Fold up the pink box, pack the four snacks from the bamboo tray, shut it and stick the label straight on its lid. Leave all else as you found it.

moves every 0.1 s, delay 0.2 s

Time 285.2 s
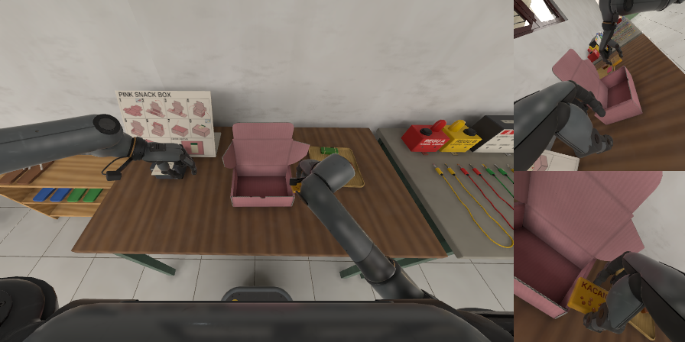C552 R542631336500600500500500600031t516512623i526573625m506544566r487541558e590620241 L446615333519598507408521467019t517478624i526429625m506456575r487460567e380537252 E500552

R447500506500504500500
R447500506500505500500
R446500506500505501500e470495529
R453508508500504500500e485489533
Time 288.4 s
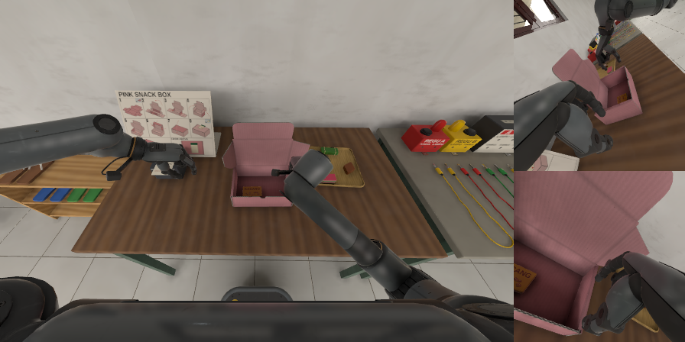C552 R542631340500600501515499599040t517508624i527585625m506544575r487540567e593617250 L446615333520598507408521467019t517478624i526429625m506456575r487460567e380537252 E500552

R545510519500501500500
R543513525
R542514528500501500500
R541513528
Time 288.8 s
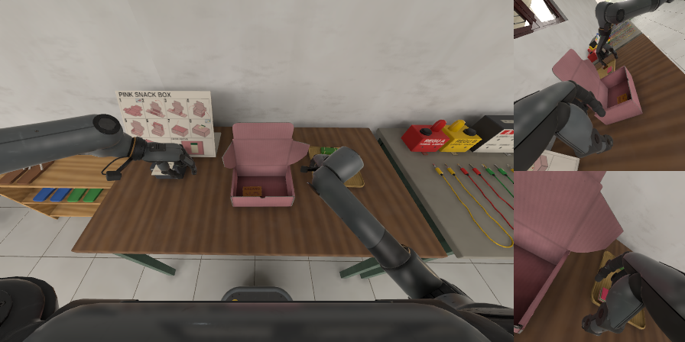C552 R560635346500600500516500599040t517508624i527585625m506544575r487540567e598614246 L446615333519598507408521467019t517478624i526429625m506456575r487460567e380537252 E500552

R539513526500501500500e509491509
R533511522e508491509
R526508517501501499500
R514504509
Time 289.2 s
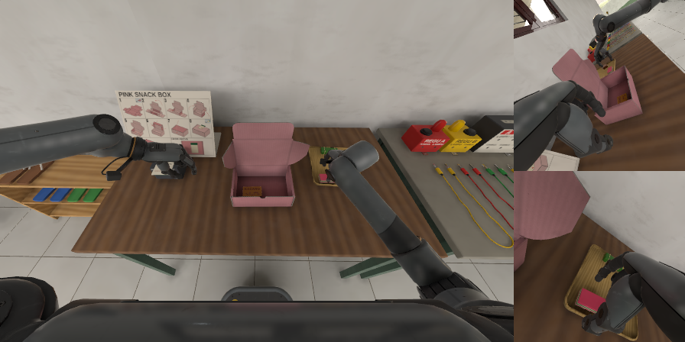C552 R578641358499600499517501599040t517508624i527585625m506544575r487540567e603610250 L446615333519598507408521467019t517478624i526429625m506456575r487460567e379537252 E500552

R504501503
hold
hold
hold
hold
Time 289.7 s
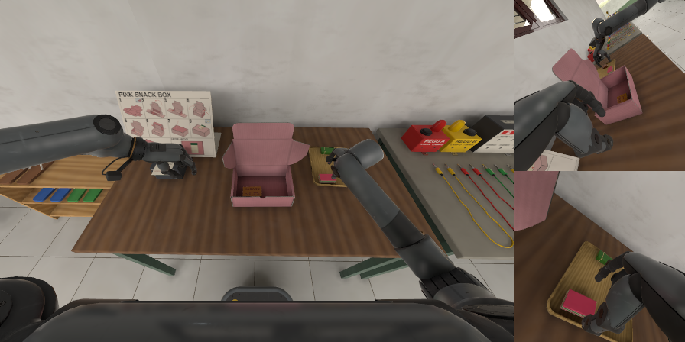C552 R582642361500600500517500598040t517508624i527585625m506544575r487540567e604609251 L446615333519598507408521467019t517478624i526429625m506456575r487460567e380537252 E500552

R500511500500501500500t500503500i500497500
R501522500t500508500i499493499m500500499r500500499
R501526500500501500500t500501500i500500499m500500501r500499500
R501524500500501500500t500504500i500495500m500500501r500500499
R501522500t500499500i500501500r500500501
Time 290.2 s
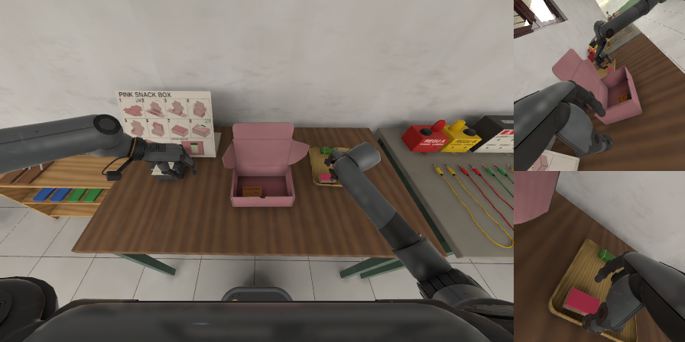C552 R582647361500600500518500598036t517511624i527581625m506544575r487540567e602610250 L446615333519598507408521467019t517478624i526429625m506456575r487460567e380537252 E500552

R500519500
R500512500
Rm500500499
hold
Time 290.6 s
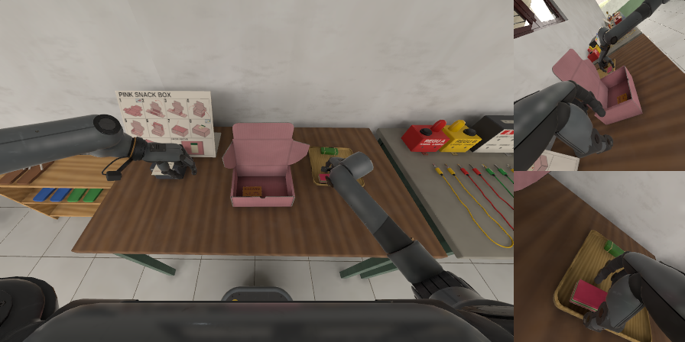C552 R582657361500600500519500598034t517512624i527581625m506544575r487540567e600612249 L446615333519598507408521467019t517478624i526429625m506456575r487460567e380537252 E500552

hold
Rt500505500i500495500
Rt500501500
Rt500499500i500495500
Rt500499500i499495500
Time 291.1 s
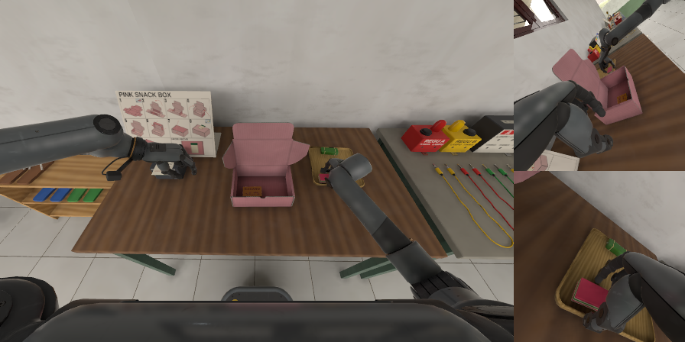C552 R583657361500600500519500598033t517512624i526579625m506544575r487540567e600612249 L446615333519598507408521467019t517478624i526429625m506456575r487460567e380537252 E500552

hold
Ri499496500
Ri499496500
Ri499496500
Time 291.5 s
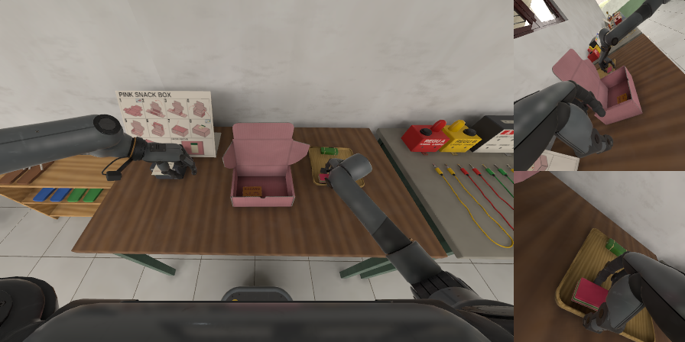C552 R583657361500600500519500598032t517510624i526573625m506544575r487540567e600612249 L446615333519598507408521467019t517478624i526429625m506456575r487460567e380537252 E500552

Ri499496500
Ri499495500
hold
Ri499495500
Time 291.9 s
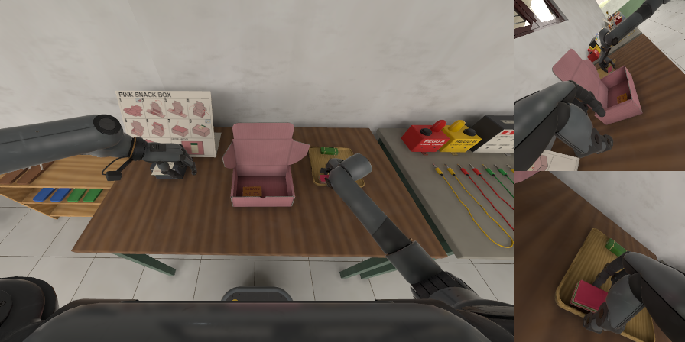C552 R583657361500600500519500598029t517510624i525568625m506544575r487540567e600612249 L446615333519598507408521467019t517478624i526429625m506456575r487460567e380537252 E500552

Ri499495500
Ri499495500
Ri499495500
Ri499494500
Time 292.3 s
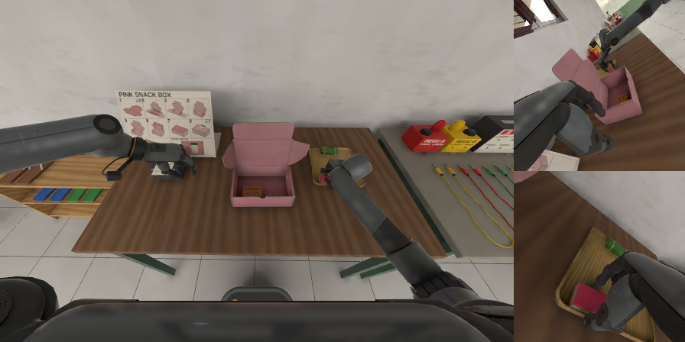C552 R583657361500600500519500598027t517510624i525562625m506544575r487540567e600612249 L446615333519598507408521467019t517478624i526429625m506456575r487460567e380537252 E500552

Rt501505500i500497499r500500499
Rt501510499i500494497m500500498r500500497
Rm500500497
Rt500510500i499493498m500500497r500500497
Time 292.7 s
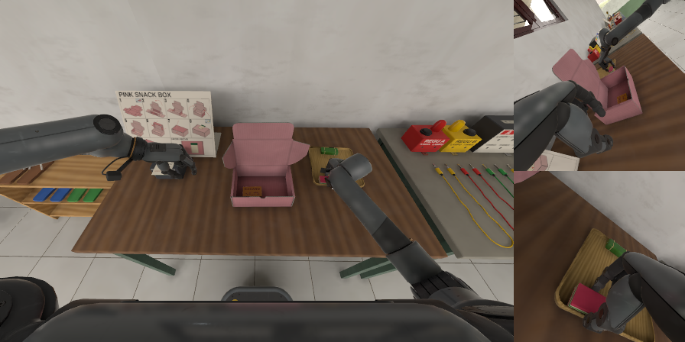C552 R583657361500600500519500598025t517510624i525559626m506544575r487540567e600612249 L446615333519598507408521467019t517478624i526429625m506456575r487460567e380537252 E500552

Ri499492498m500500497r500500497
Rm500500497r500500497
R500501500
R500495500t501509499m500500497r500500497
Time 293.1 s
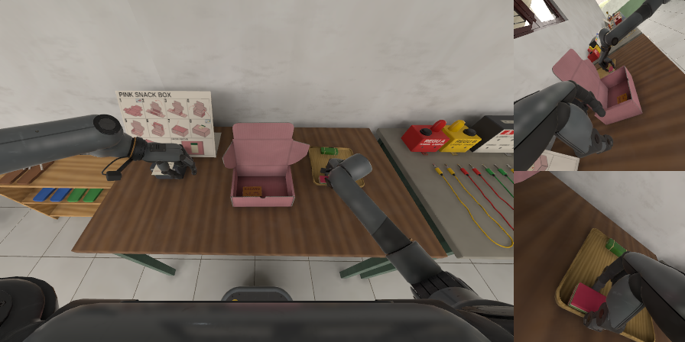C552 R583657361500600500519500598023t516512624i525560625m506544570r487540562e600612249 L446615333519598507408521467019t517478624i526429625m506456575r487460567e380537252 E500552

R500485500
R493475496m500500497r500501498
R481471488
R471472480
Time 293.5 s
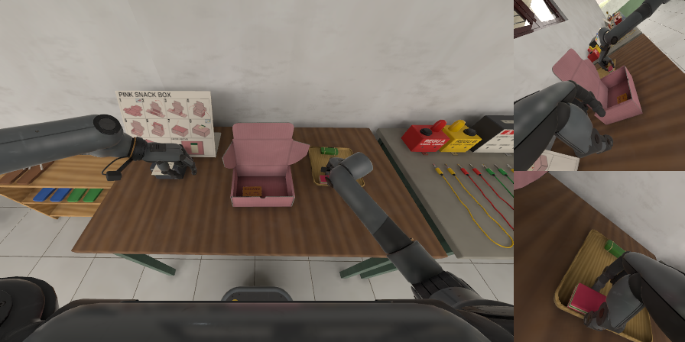C552 R583654361500600500519500598023t516513624i525560625m506544567r487540560e600612249 L446615333519598507408521467019t517478624i526429625m506456575r487460567e380537251 E500552

R464475476r500501499
R460477474
R459479473e494505496
R458480474499499501500
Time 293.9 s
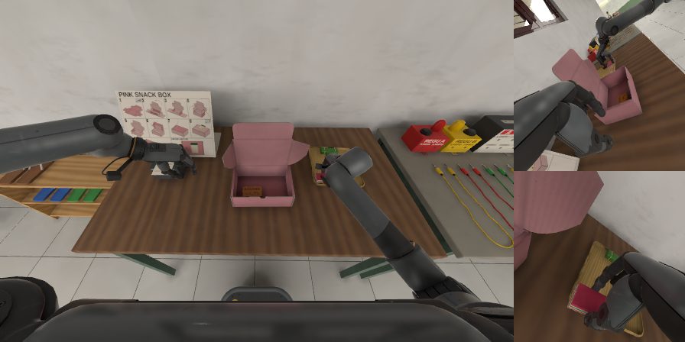C552 R572643354500600501519499598023t516513623i525560625m506544566r487541558e600613246 L446615333519598507408521467019t517478624i526429625m506456575r487460567e380537252 E500552

R456481477
R452485484500499500500
R449492494
R447497501499499500500
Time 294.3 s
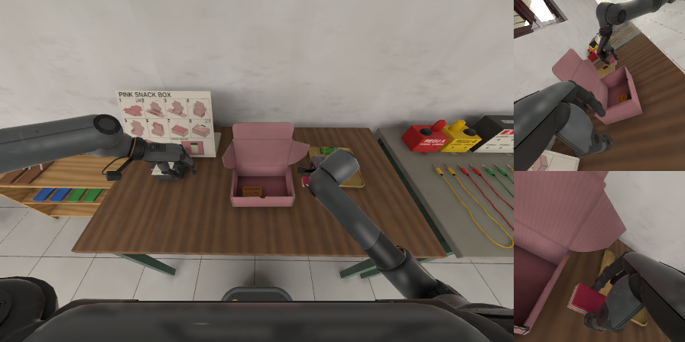C552 R551633342500600501519500598023t516513623i525560625m506544566r487542558e594617247 L446615333519598507408521467019t517478624i526429625m506456575r487460567e379537252 E500552

R447500503
R453507506e475502522
R463518510500499501500
R477529512
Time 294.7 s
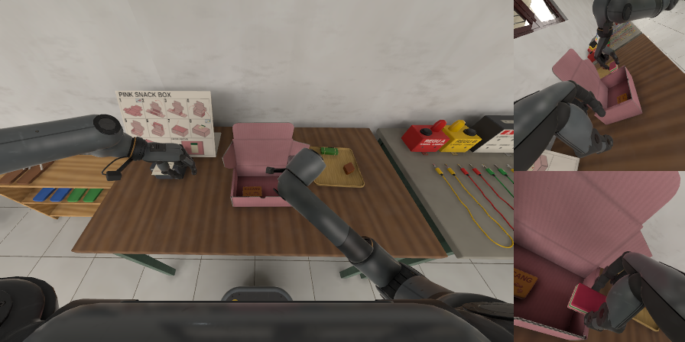C552 R529632341500600500518500598023t516513623i525560625m506544566r487542558e582619257 L446615333519598507408521467019t517478624i526429625m506456575r487460567e380537251 E500552

R490536512
R498538509
R501537504
R501531500
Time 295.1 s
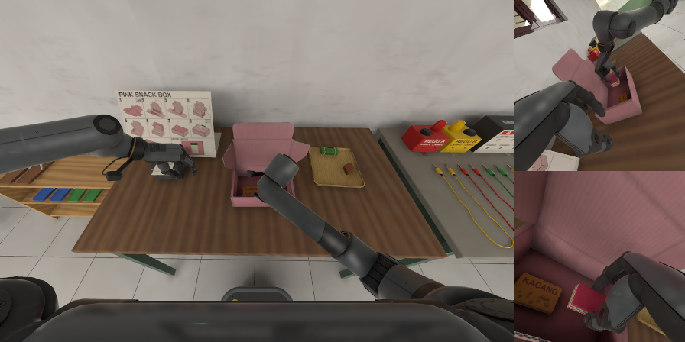C552 R520645346500600499517501599023t516513623i525560625m506544566r487542558e578619259 L446615333519598507408521467019t517478624i526429625m506456575r487460567e380537252 E500552

R501523499
R501514500
Re503499501
hold
